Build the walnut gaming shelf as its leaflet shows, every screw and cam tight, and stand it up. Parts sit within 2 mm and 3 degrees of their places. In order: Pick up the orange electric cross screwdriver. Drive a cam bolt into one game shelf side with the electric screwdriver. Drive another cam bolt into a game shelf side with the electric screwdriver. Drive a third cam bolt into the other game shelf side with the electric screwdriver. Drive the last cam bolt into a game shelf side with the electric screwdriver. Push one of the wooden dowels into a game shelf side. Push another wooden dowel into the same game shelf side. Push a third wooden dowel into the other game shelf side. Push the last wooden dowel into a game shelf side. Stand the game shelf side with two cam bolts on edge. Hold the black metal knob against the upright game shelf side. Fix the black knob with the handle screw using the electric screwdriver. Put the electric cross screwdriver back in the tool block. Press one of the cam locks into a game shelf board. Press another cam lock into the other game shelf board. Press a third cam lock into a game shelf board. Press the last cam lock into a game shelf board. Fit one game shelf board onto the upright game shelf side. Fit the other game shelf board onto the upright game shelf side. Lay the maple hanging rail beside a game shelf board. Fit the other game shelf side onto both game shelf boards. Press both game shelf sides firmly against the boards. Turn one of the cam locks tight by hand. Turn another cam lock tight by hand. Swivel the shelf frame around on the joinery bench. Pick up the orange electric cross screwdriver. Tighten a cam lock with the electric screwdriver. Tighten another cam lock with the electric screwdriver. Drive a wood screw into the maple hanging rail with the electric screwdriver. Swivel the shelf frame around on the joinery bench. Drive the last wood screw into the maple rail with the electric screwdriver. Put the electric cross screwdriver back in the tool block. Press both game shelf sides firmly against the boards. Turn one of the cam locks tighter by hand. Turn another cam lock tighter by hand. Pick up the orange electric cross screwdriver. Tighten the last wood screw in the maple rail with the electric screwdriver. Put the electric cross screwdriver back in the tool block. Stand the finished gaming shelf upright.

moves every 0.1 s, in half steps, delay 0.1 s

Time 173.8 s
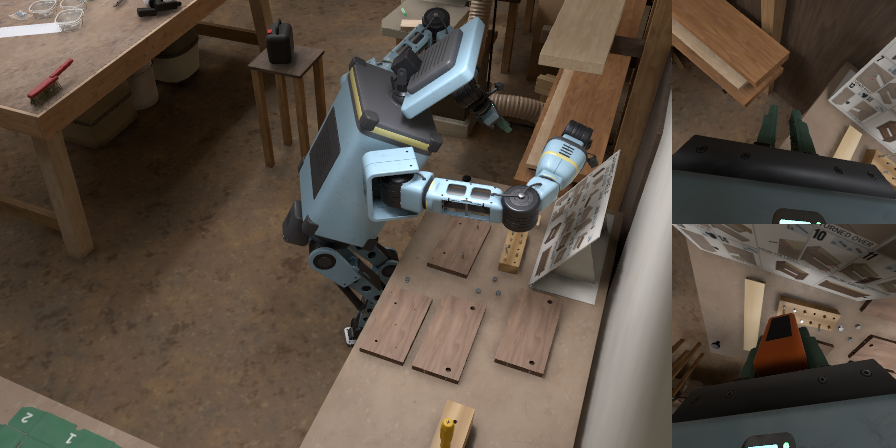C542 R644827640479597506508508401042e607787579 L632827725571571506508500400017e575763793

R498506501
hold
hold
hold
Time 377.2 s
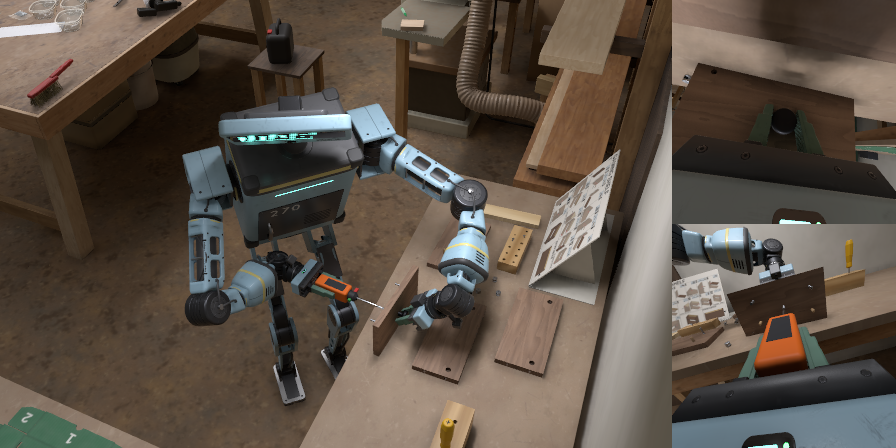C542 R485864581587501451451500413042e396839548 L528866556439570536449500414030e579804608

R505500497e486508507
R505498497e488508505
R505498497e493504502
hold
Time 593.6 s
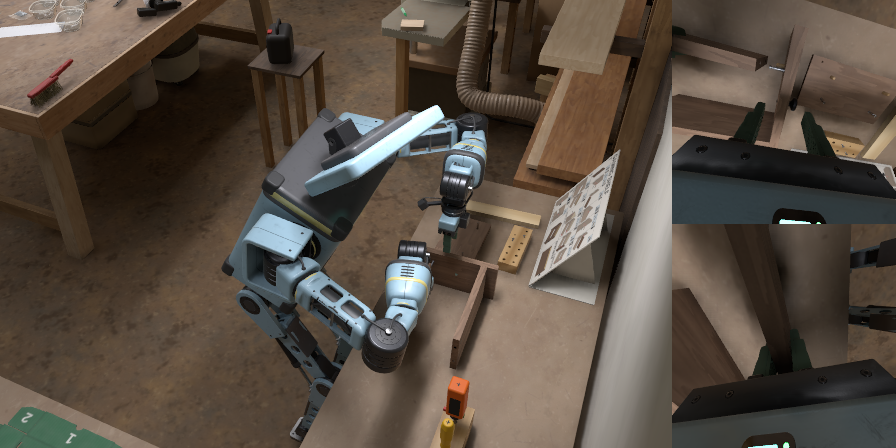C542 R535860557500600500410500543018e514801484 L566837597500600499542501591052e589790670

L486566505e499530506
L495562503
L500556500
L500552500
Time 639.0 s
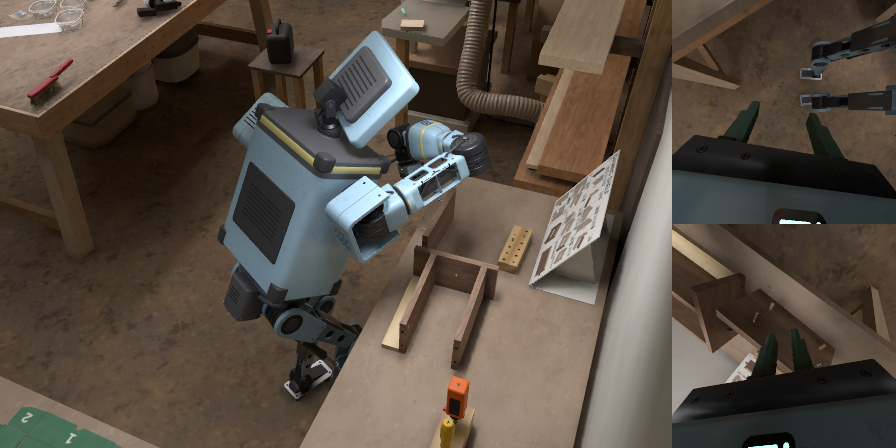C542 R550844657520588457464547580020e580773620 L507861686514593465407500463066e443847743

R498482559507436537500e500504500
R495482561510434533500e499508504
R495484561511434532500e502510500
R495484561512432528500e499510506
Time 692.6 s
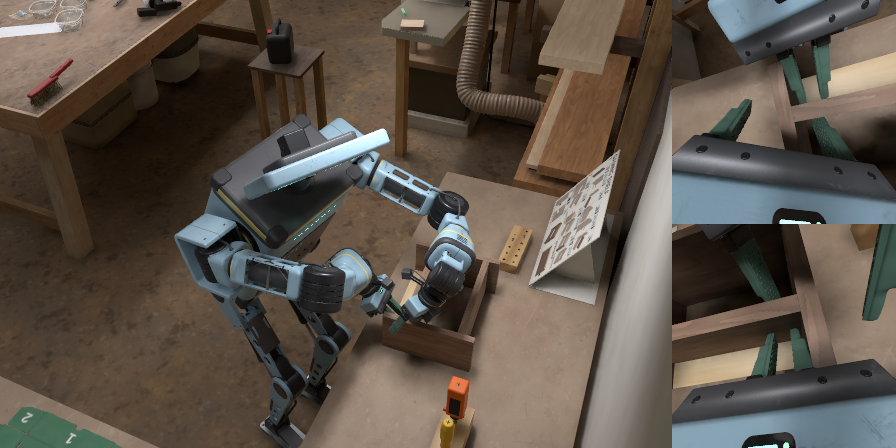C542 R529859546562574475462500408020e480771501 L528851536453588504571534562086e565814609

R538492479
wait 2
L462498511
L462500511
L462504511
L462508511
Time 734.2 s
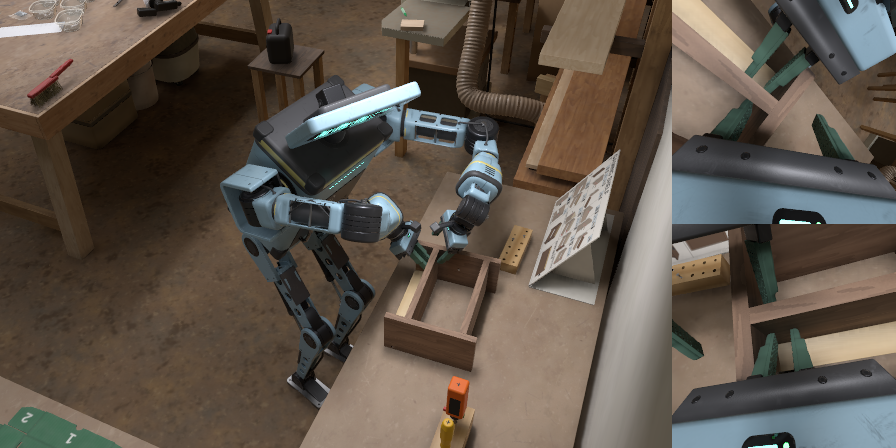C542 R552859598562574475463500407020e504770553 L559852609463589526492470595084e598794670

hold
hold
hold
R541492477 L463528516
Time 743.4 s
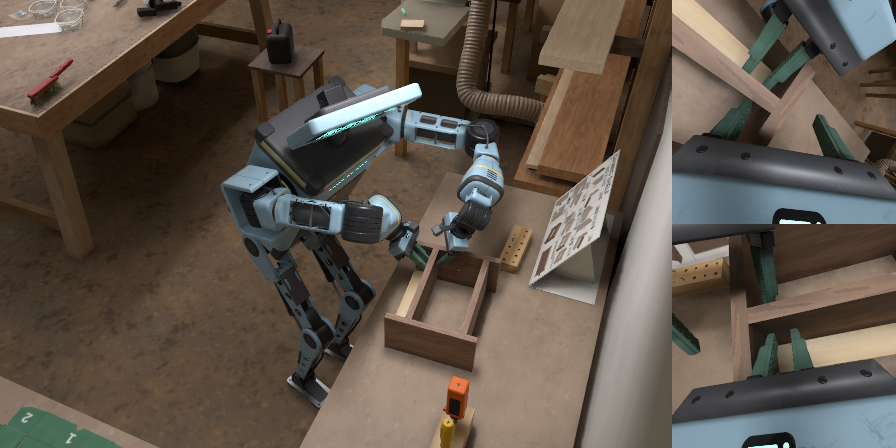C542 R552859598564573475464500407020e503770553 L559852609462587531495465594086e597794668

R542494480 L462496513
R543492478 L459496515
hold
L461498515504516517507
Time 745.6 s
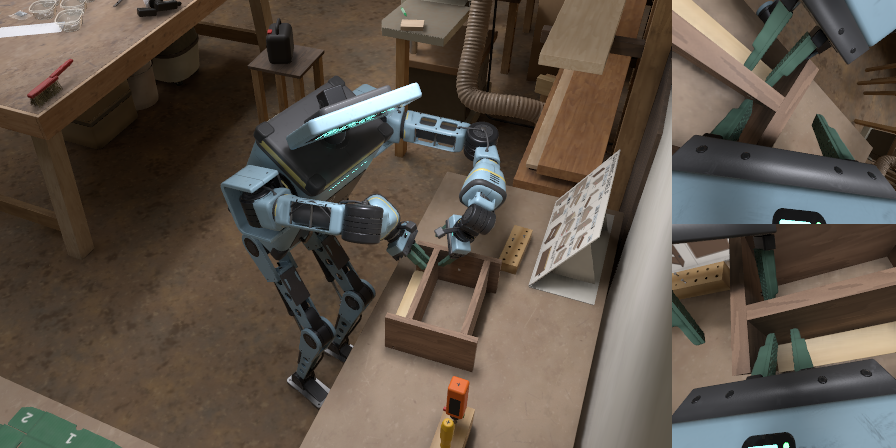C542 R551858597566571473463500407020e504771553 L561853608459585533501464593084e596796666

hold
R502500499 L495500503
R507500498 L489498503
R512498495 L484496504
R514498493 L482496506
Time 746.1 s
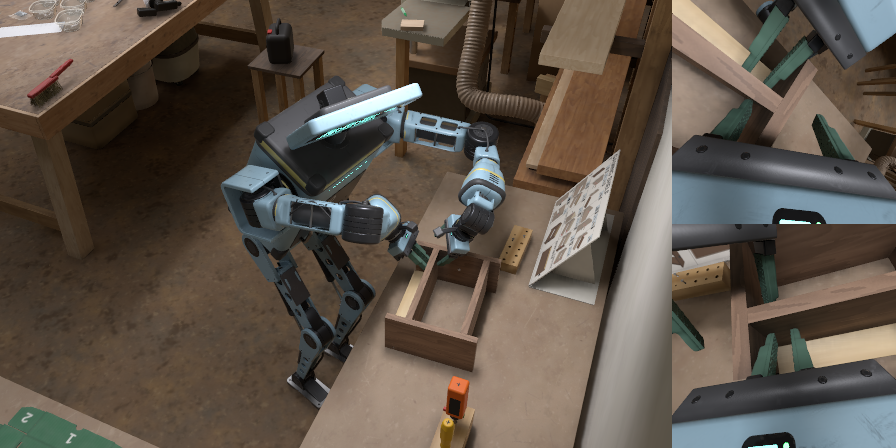C542 R552858597565571474463500407020e504771553 L560853609460586533499464593085e597796666

R521498491 L478494507
R528496486 L471494509
R535496484 L466492512
R540494479 L464492514
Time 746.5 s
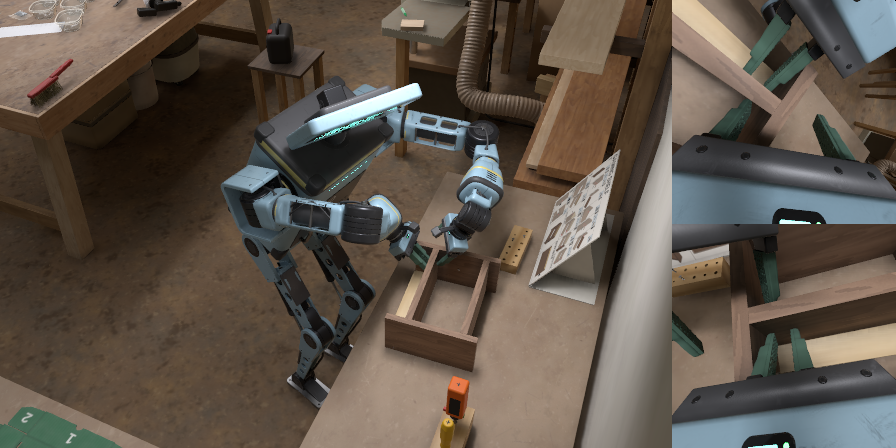C542 R552859598564573475464500407020e503771553 L559853609462587531495465593087e597795667

R543492478 L461494515
L459496515
R543492476 L459496515502516515507
hold
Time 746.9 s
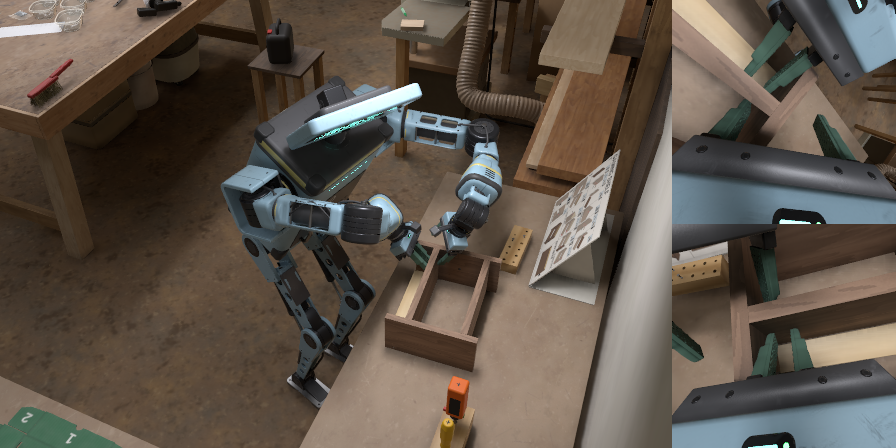C542 R552859598562574476464500407020e503770553 L559852609464589529490466594087e597794668

hold
R541492477
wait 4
L459500515
L459502515
L459504515e496510491
L459508515e495510486
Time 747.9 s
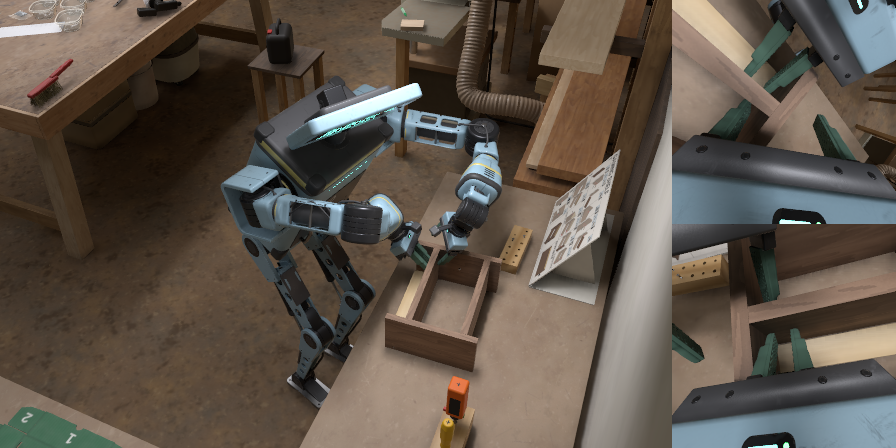C542 R552859598562575476464500407020e503770553 L559853609464589528490467594087e597794669

L460508513
L459512515
L459514515
L459518515
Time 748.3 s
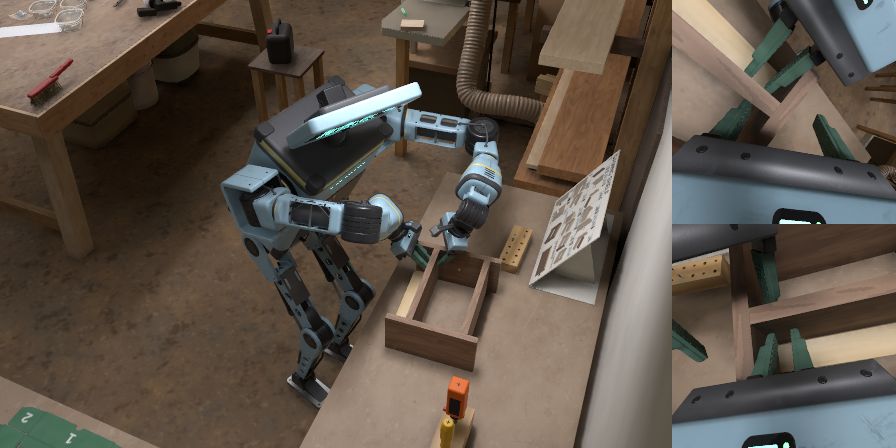C542 R552859598562574476464500407020e503770553 L559853609464589527491468594086e597794669

L461518515
L461516515
hold
hold
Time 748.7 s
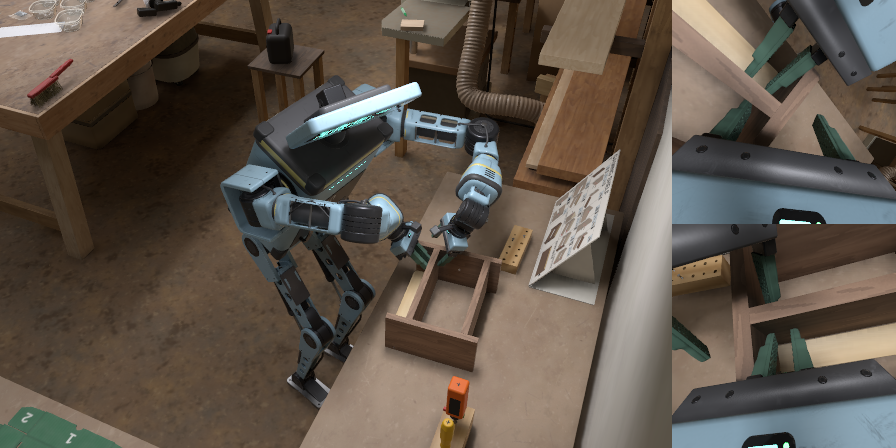C542 R552859598562574476464500407020e503770553 L559854609463589526491468594086e597794669

hold
R537494476 L464514514
R532494477 L468514513
R525494482 L473512510
R520494486 L480508507
R513496489 L486506505
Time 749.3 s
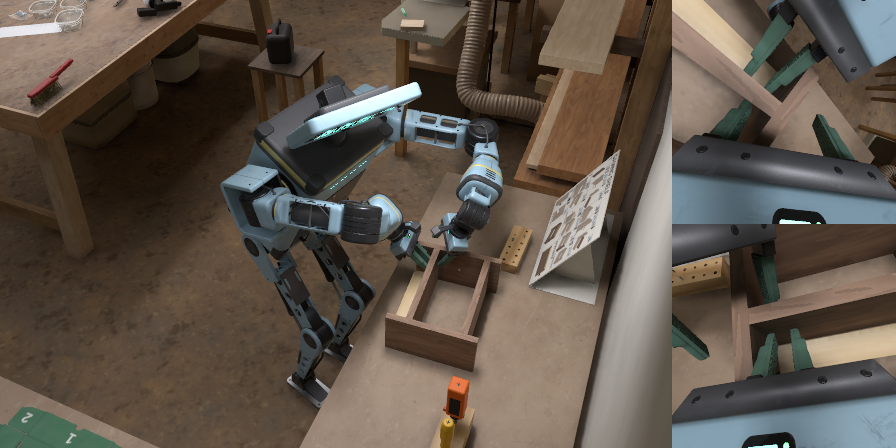C542 R552858597563573475463500407020e503770553 L559854609462588528494467594085e597795668

R506496493 L493504502
R499498496 L498502500
R494500500 L503500497
R491500502 L505500497
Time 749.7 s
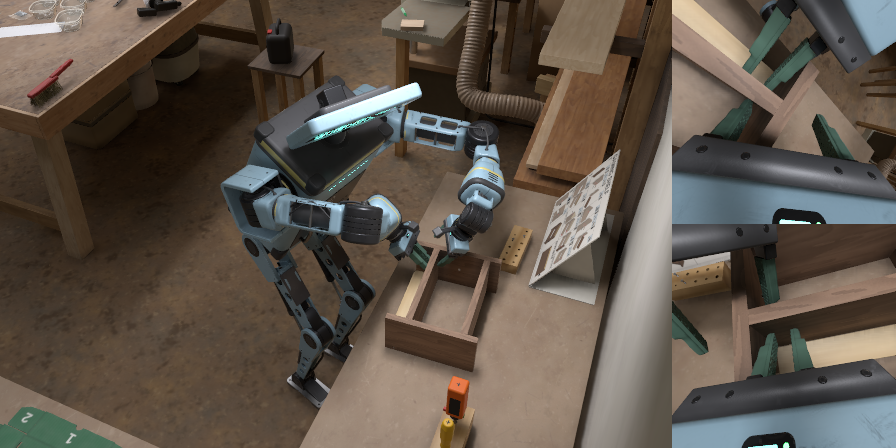C542 R552858597565571474463500407020e504771553 L560854609460586532499465594084e596795666

R493500502 L505498497
hold
hold
hold
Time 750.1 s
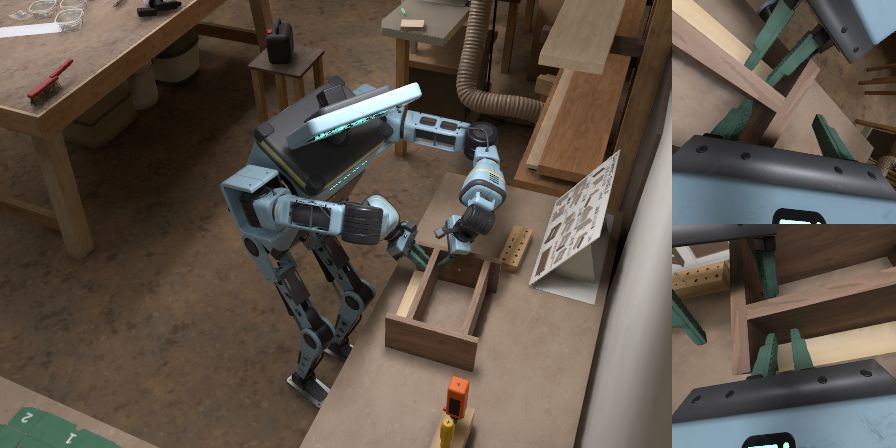C542 R551858597566571473463500407020e504771553 L561853608460585533501464593084e596795666

L509500496499500498500
L523500491498502493500
L537498484496502491500
L547498479495502488500
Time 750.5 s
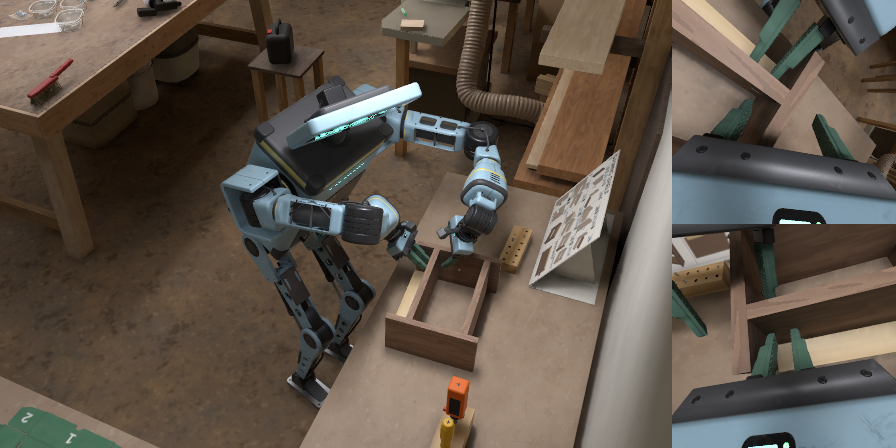C542 R551858597566571474463500407020e504771553 L565853606464588532500466594084e596795665

L549498477495502486500
L544498480495502486500
L532500485496502491500
L521500491498502493500
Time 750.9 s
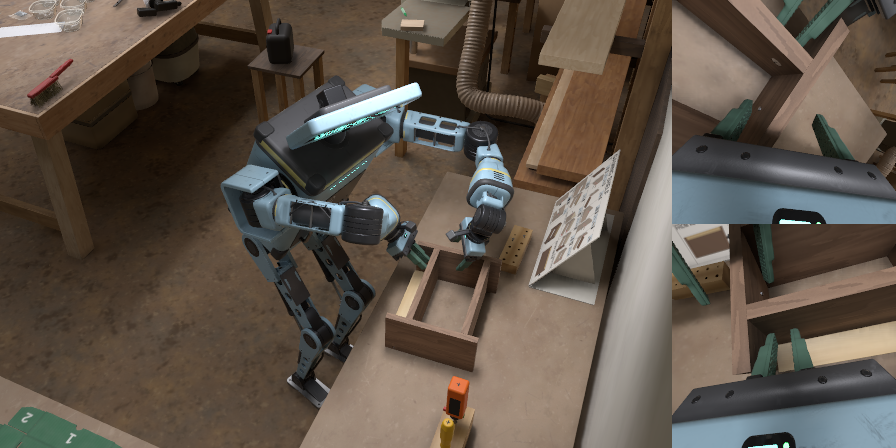C542 R551858597566571474463500407020e504771553 L574853602471591529499469595084e595793663

L510500494
hold
L500500500
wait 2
R500500498 L486500505502498507500e500496500
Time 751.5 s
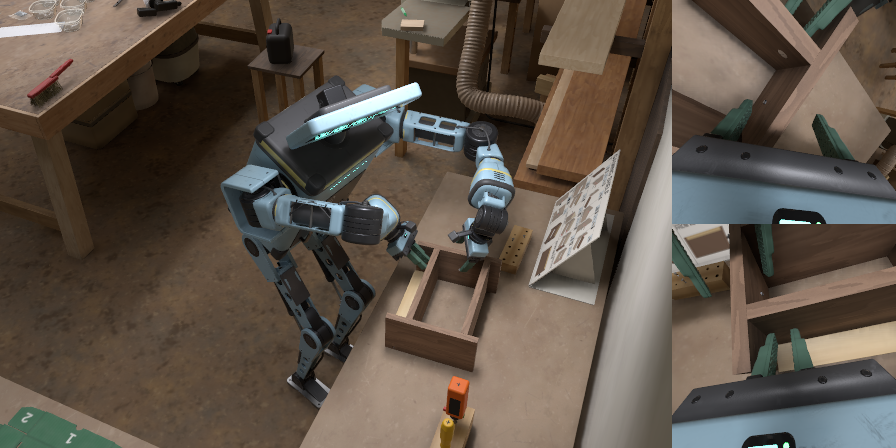C542 R551858597566571474463500407020e504771553 L576853601473592529499470595084e595793662

R503500497 L472500514505498512500
L456500520506496516500
L447500524507496520500
L452500521506496516500
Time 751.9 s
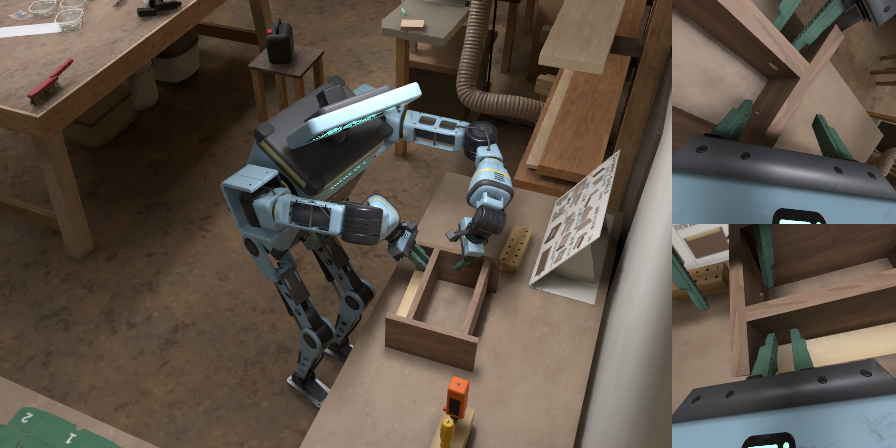C542 R551858597566571474463500407020e504771553 L570853604466589531499467594084e595793663

L463500516
L477500509
L486500505
L493500502
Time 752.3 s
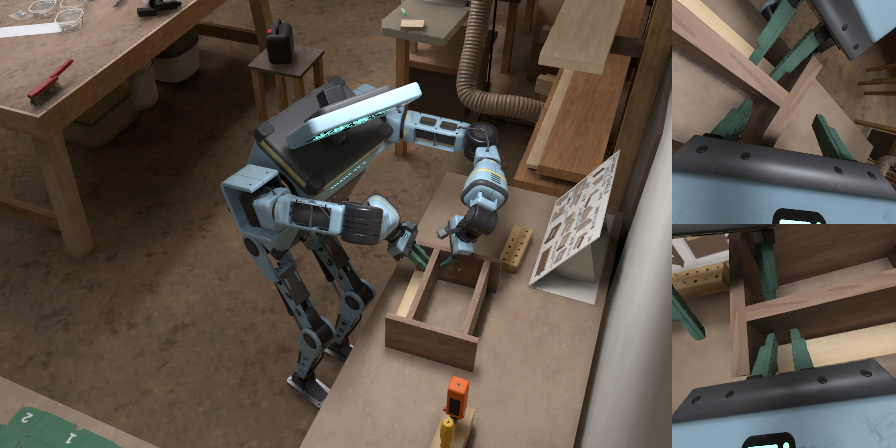C542 R551858597566571474463500407020e504771553 L562853607459585533500464593084e596795665

hold
hold
R502500499 L498500501
R507500498 L493500502
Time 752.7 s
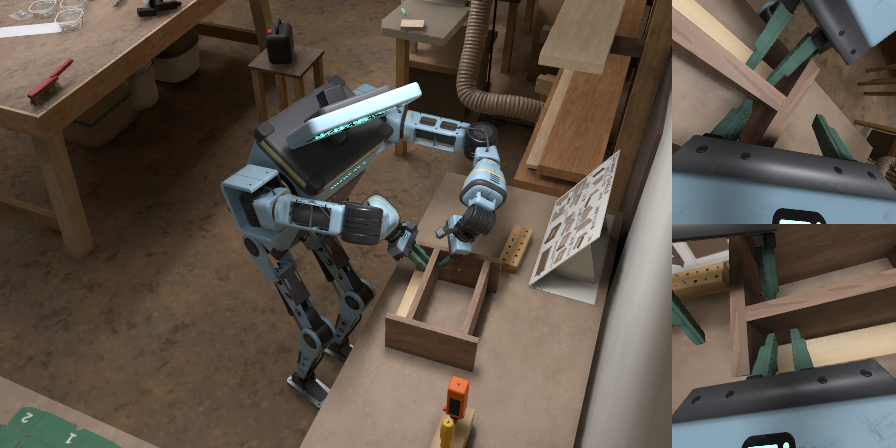C542 R551858597566571474463500407020e504771553 L561853608459585533500464593084e596795666

R512500495 L488498505
R516500494 L484496506
R521498491500500498500 L480496507
R528496486 L473496510
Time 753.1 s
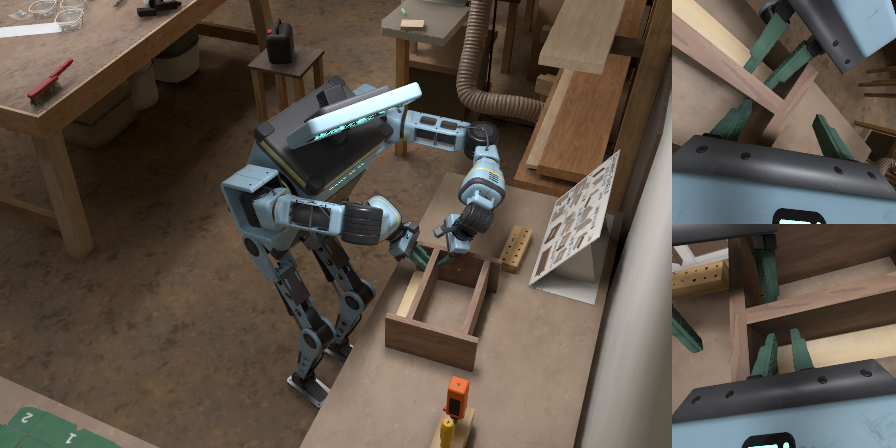C542 R552859597565572475463500407020e503771552 L560852608460586532498464593086e596795666

R533494483 L468496513
R540494481 L464494514
R543494478 L462494513
R543492478 L459496515
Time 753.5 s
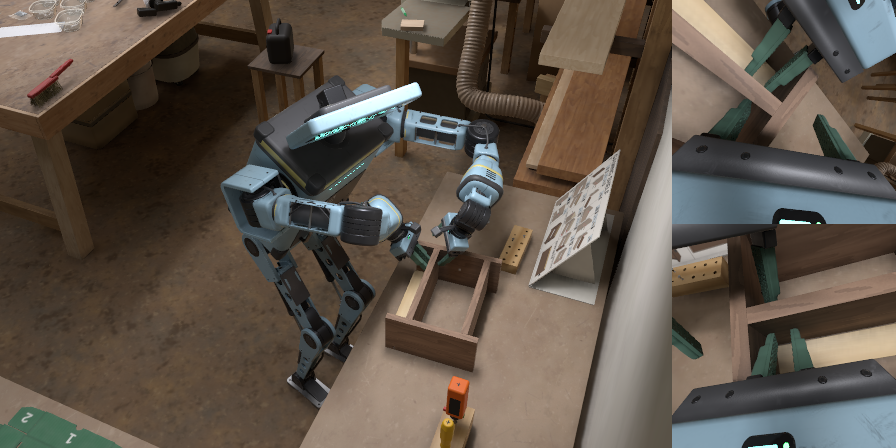C542 R552859597563574476464501407020e503771552 L559852608463588529492466594087e597794668

hold
L461498515504518517506
hold
hold
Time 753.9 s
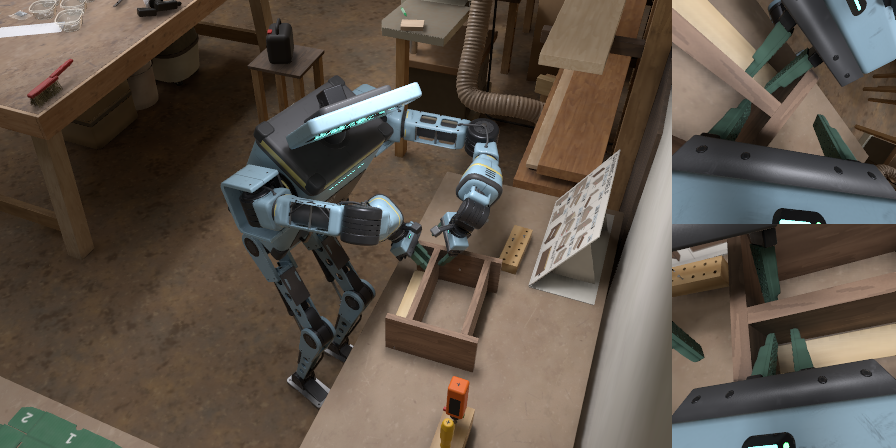C542 R552859597563574476464501407020e503771552 L559852608464589528490466594087e597794668

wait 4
L459500515
L461504515
L461506515
L461508515
L461512515
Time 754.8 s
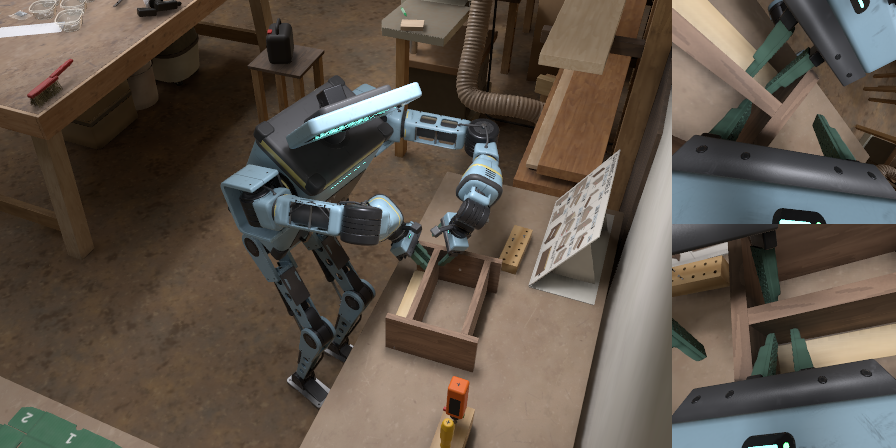C542 R552859598563574476464501407020e503771552 L559853608463589528491467594086e597794668

L461514515
L461518515
L461520515
L461522515
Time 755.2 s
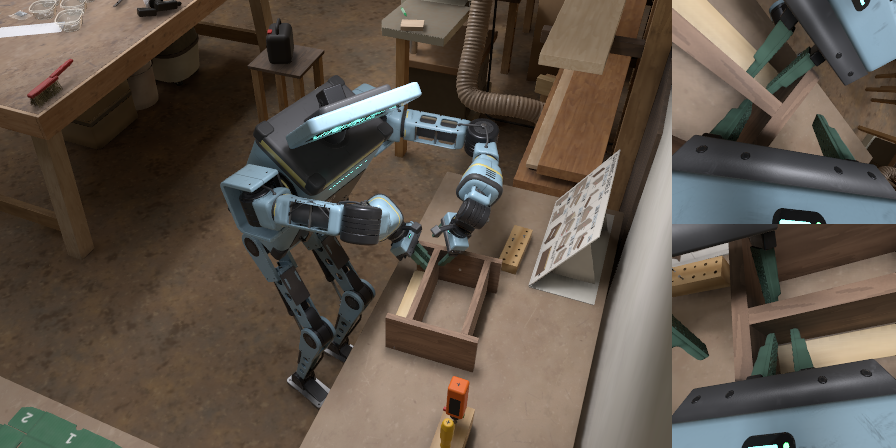C542 R553859598563574476464501407020e503771552 L559853608463589527491468594085e597795669

L461522517
hold
hold
L460518519
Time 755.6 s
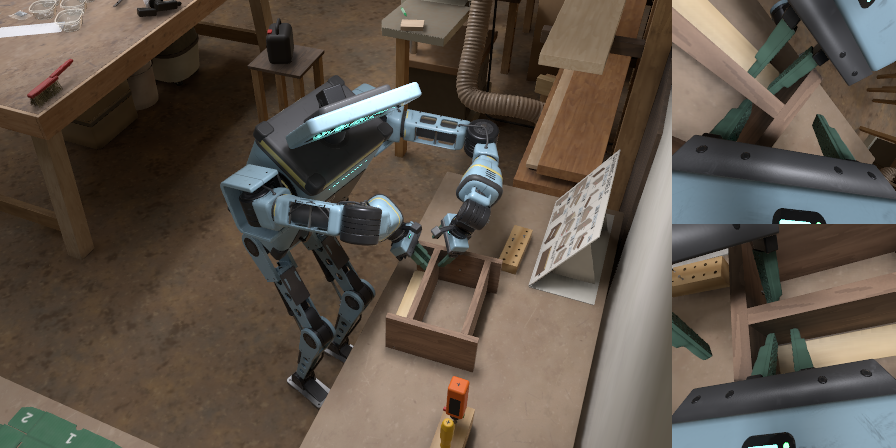C542 R553859597563574476464501407020e503771552 L559854608463589526491469595085e597795669

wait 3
R537494476 L465518518
R532494477 L467516517e493510480
R527494482 L474514514
R520494486 L479510511
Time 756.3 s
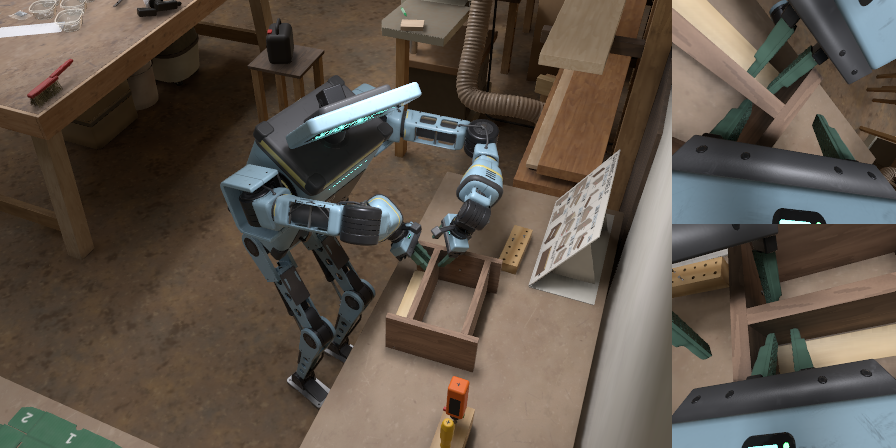C542 R552859597563574476463501407020e503771552 L559854608462588527493468595085e597795668

R513496491 L485508509
R506496493 L490506506
R499498496e502494507 L497502505
R496500499e503498505 L501500502505506503510
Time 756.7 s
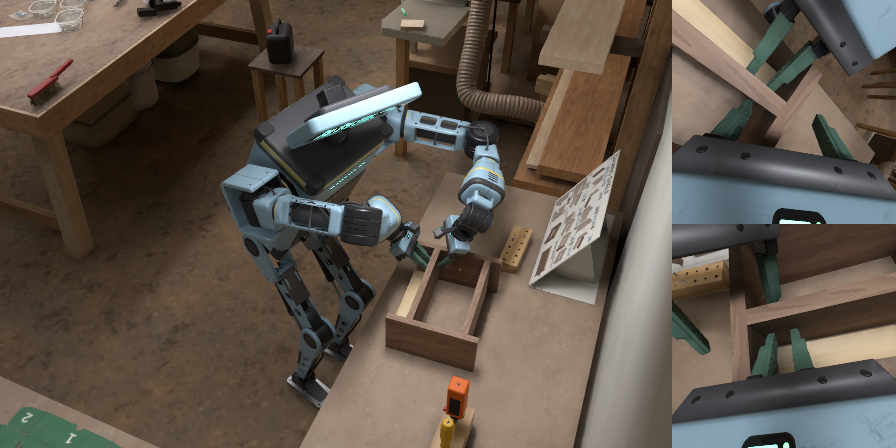C542 R552858597565572475463500407020e503771552 L560854608460587530497466594084e596795667

R493500504e503500505 L503498503
Re501498502 L506494501501502502495
R496500501
hold
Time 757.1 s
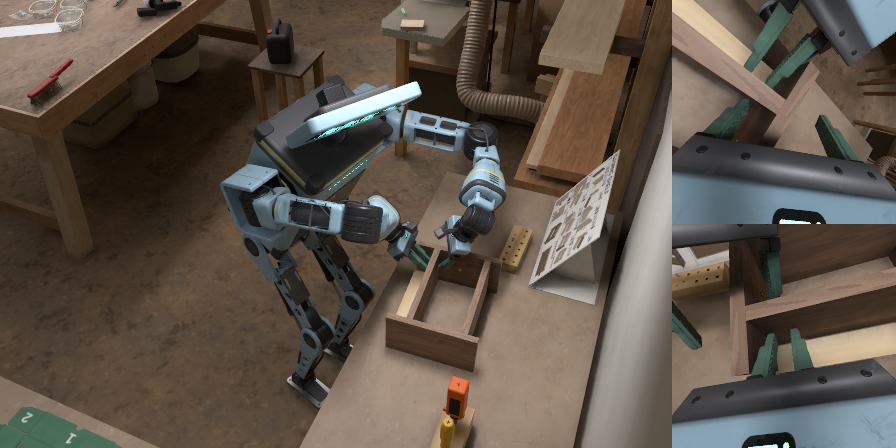C542 R551858597566571474463500407020e503770553 L561853608459585533500464593086e596796666

hold
hold
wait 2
R504500499 L495500503
R507500498 L491498504
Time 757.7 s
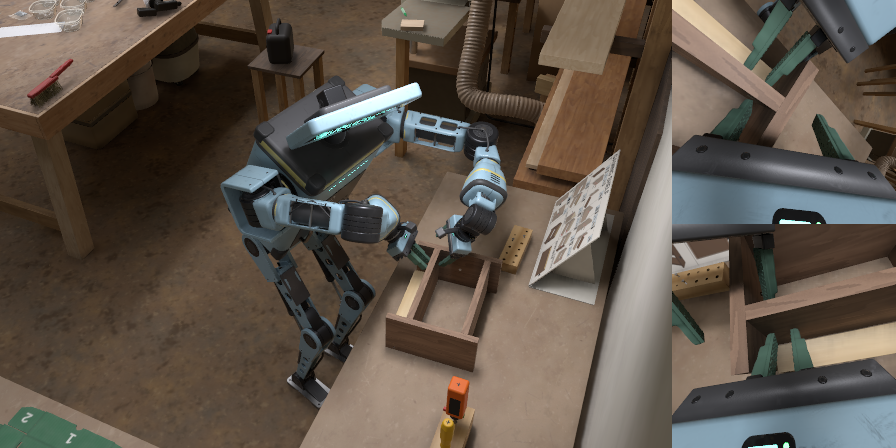C542 R551858597566571474463500407020e503770553 L561853608459585533500464593084e596795666

R512500495 L486498505
R514500493 L482498508500502500500
R521498491 L477496509
R528496488499500498500 L472496512
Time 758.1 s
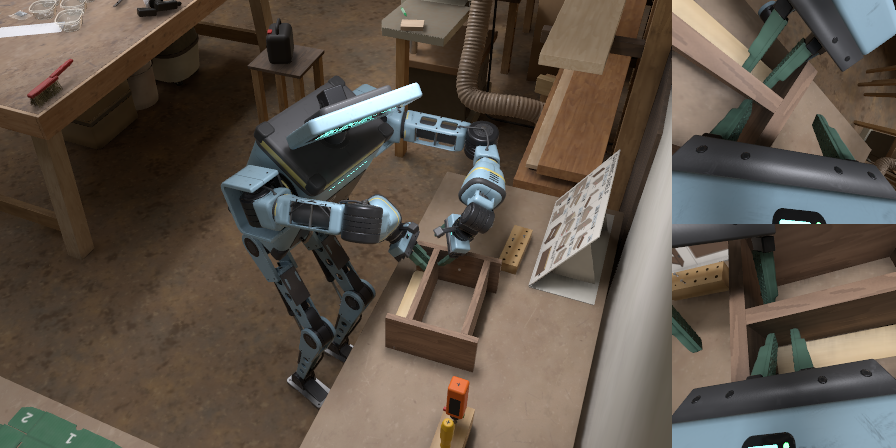C542 R552859597565572475463500407020e503770553 L560852609461586532498464593086e597795667

R535494484 L468494513
R540494481 L464494514
R542494480 L461496515
R543492478 L459496515
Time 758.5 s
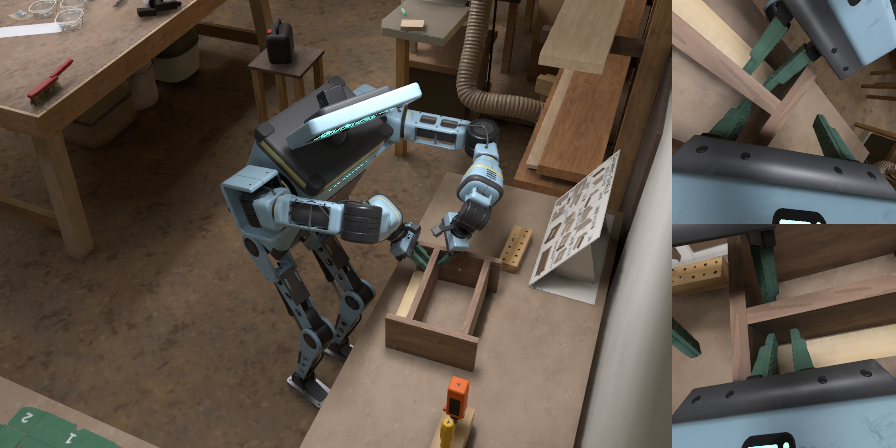C542 R552859597563574476464500407020e503770553 L560852609463588530492465594087e597794668

hold
L461498515504516517507
hold
L461500515504518517500
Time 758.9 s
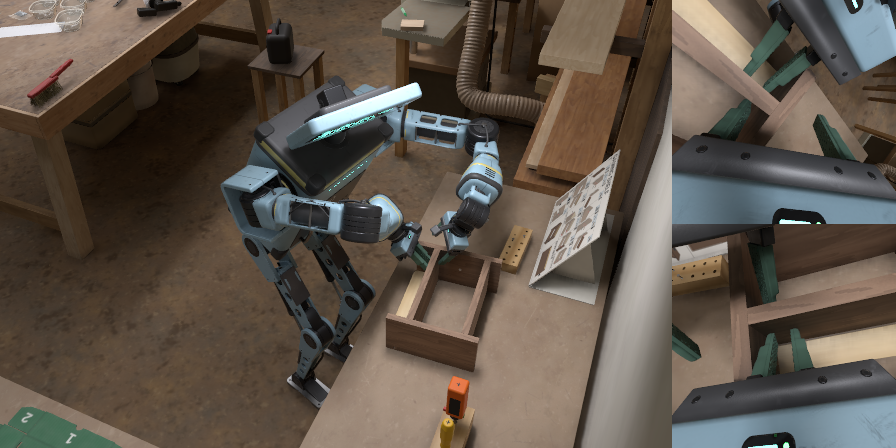C542 R552859597562574476464500407020e503770552 L559852609464589528490466594087e597793668

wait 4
L461502515
L461504515
L461508515
L461512515
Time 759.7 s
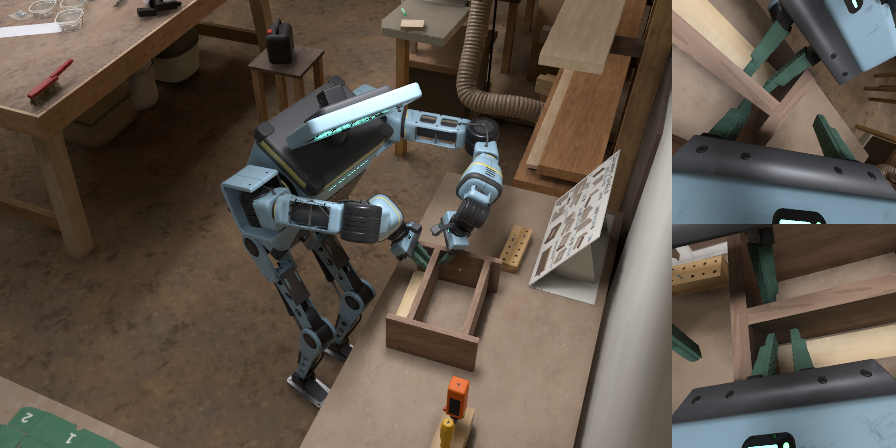C542 R552859597562574476464500407020e503770552 L559852609464589528490467594087e597793668

L461516515
R541494477 L461520515
L461524515
L461524515
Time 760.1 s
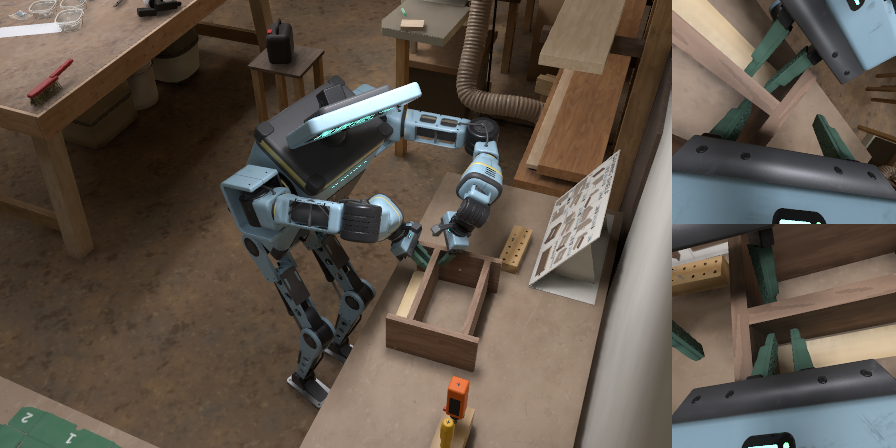C542 R552859597563574476464500407020e503770552 L560852609463589527491468594086e597794669

L461522517
L461520517
hold
L462518519
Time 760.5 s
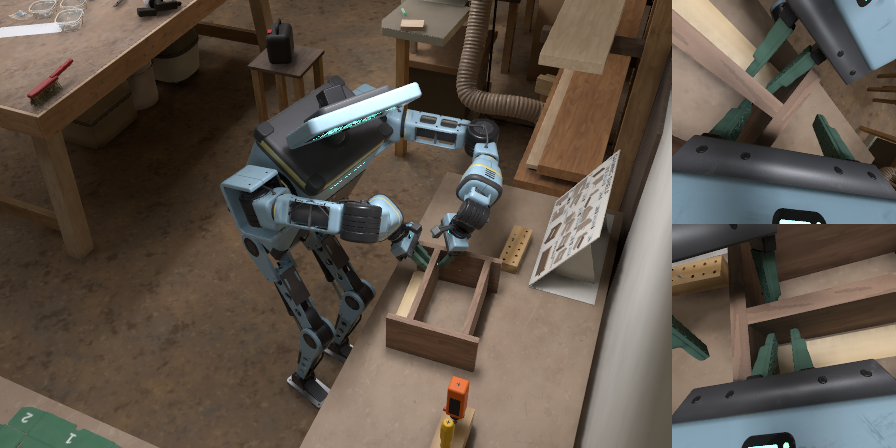C542 R552859597563574476464500407020e503770552 L559854608463589526491469595086e597795669

hold
hold
hold
R538492479 L465516518
R534492480 L469514517
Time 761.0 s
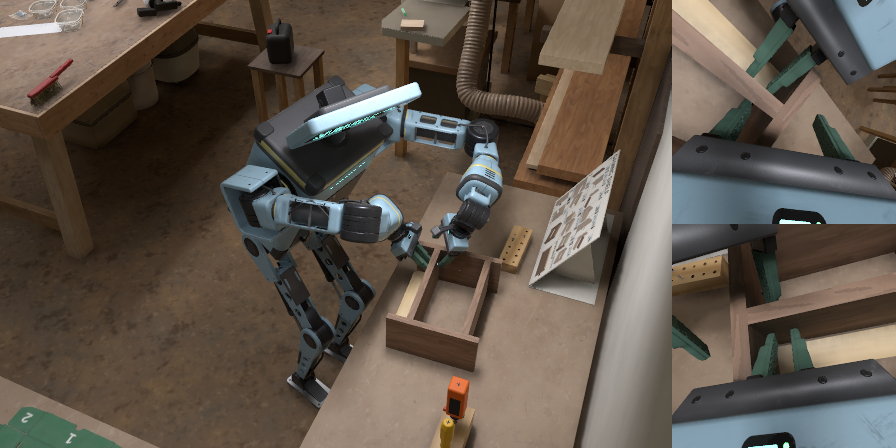C542 R553859597563574476464500407020e503770552 L559854608463589526491469595086e597795669

R527494482 L476512515
R520494486 L483510512
R513496491 L487506509
R505496495 L494504507
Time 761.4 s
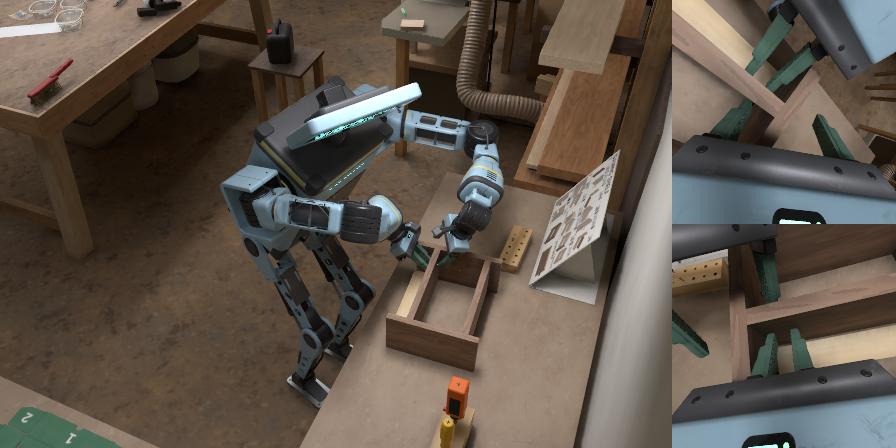C542 R552858597564573475464500407020e503770552 L560854608461588528495467594086e597796668

R500498498 L499502506
R496500501 L503500503e497496489
R493500502 L504498499
R493500502 L504498499
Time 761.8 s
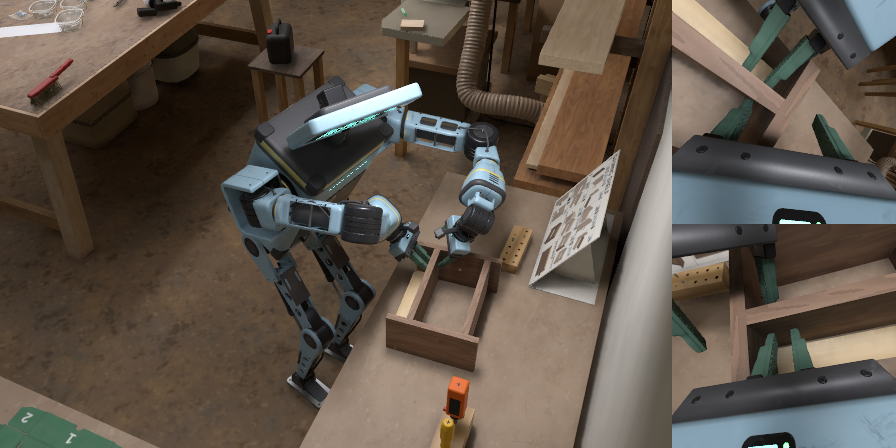C542 R552858597566571474463500407020e503770552 L561854608460585533500464593084e596796666

R496500501
L502500499
hold
R500500500
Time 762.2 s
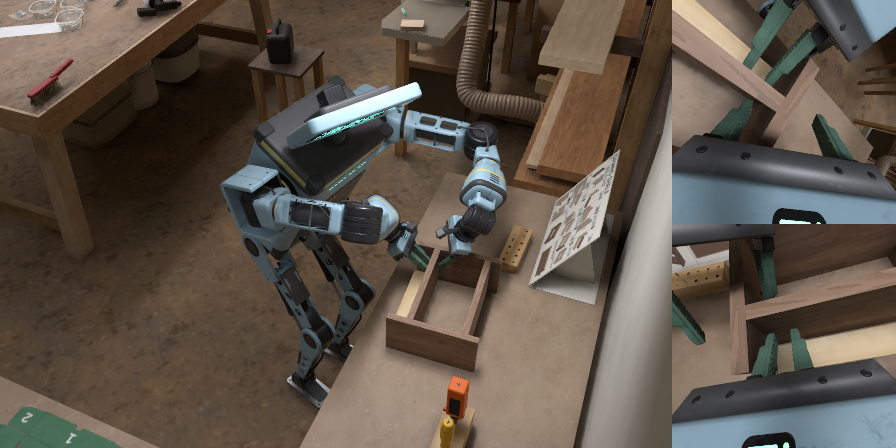C542 R551858597566571474463500407020e503770553 L561853608460585533500464593084e596795666

hold
L509500496499500498500
L521498491498502493500
L535498484496502491500
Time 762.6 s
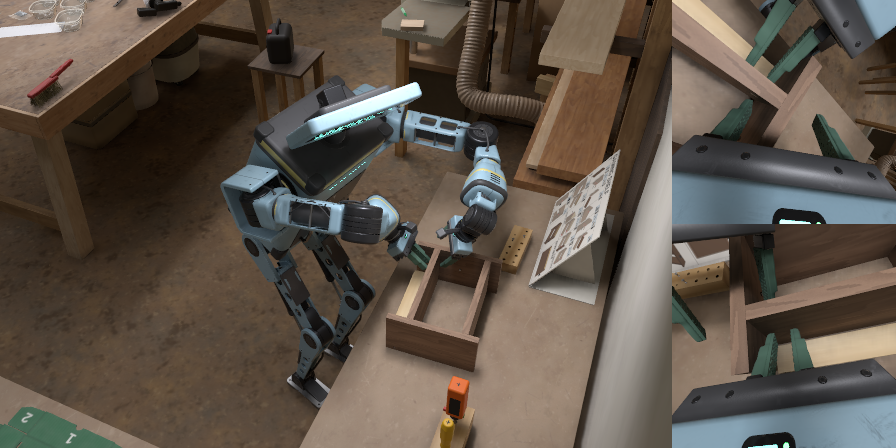C542 R551858597566571474463500407020e503770553 L563853607461586533500465594084e596795666

L547500479495502488500
L549500477495502486500
L545498478495502486500
L533500483496502491500
